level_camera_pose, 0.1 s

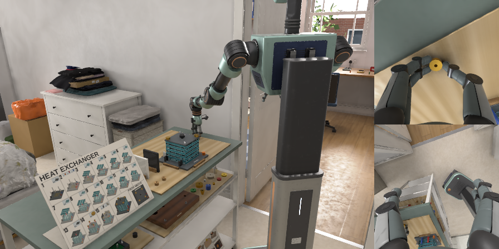R 555 533 1892, 1 100 -1, 66 -1 -75, 126, tips 0 -80 143, 12 78 144, -12 79 144. L 46 732 1824, 0 100 0, 41 0 -91, 20, tips 0 20 146, 12 -18 147, -12 -18 147. Base. Camera 759, -1 33 94, 100 3 0
R639633723501600499566499425126t500500500i500500500m500500500 L512683706500600500541500409020t500500500i500500500m500500500 B500500500

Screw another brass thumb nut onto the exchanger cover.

Rt500501500 L511683706500600500541500409004t500495498i500501499m500504499
